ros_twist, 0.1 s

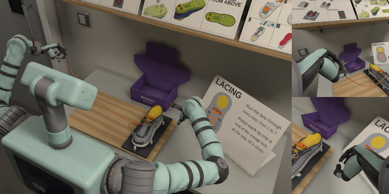R 549 -156 163, -20 34 -92, 98 1 -21, 3, tips 14 28 90, 15 51 92, 5 37 62. L 437 387 399, 17 -66 -73, -98 -2 -22, 0, tips 16 -33 90, 16 -44 92, 6 -38 53. Base. Camera -366 -492 1150, 66 37 -65, 49 -87 0

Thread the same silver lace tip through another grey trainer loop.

right_twist: {linear: {x: 0.000, y: 0.000, z: 0.000}, angular: {x: 0.00, y: 0.00, z: 0.00}}
right_gripper: {position: 0.003}
right_thumb: {thumb_x: 0.000, thumb_y: 0.000, thumb_z: 0.000}
right_index: {index_x: 0.000, index_y: 0.000, index_z: 0.000}
right_middle: {middle_x: 0.000, middle_y: 0.000, middle_z: 0.000}
left_twist: {linear: {x: 0.009, y: 0.023, z: -0.173}, angular: {x: 0.52, y: 0.08, z: 0.12}}
left_gripper: {position: 0.000}
left_thumb: {thumb_x: 0.000, thumb_y: 0.000, thumb_z: 0.000}
left_index: {index_x: 0.000, index_y: 0.000, index_z: 0.000}
left_middle: {middle_x: 0.000, middle_y: 0.000, middle_z: 0.000}
cmd_vel: {linear: {x: 0.000, y: 0.000}, angular: {z: 0.00}}
